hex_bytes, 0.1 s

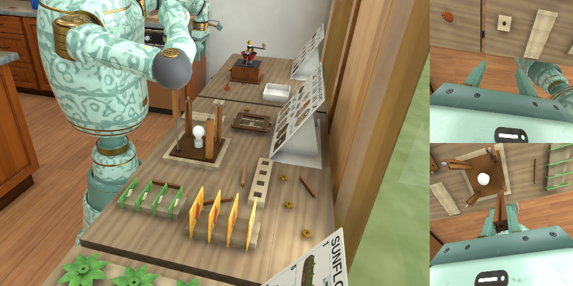R -117 382 1016, -1 100 0, -26 0 -96, 22. L -53 427 1501, 2 100 1, -34 1 -94, 64. Base. Camera 1468, 1 51 86, 100 -3 0

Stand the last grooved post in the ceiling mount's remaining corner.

803800900800800800FF88008008008008008006A2800800800
